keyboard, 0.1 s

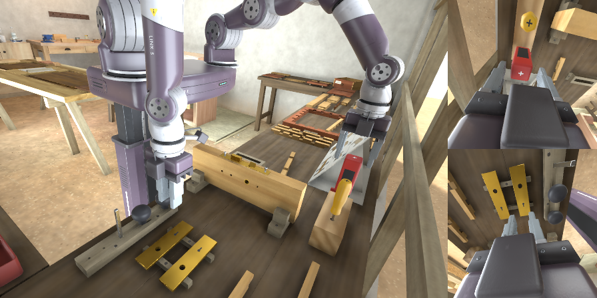R -98 352 426, 0 100 -1, -82 0 57, 28. L 370 277 546, 1 100 0, -83 1 56, 68. Base. Camera 504, 3 45 89, 100 -7 0

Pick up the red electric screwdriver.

L> d1 f14
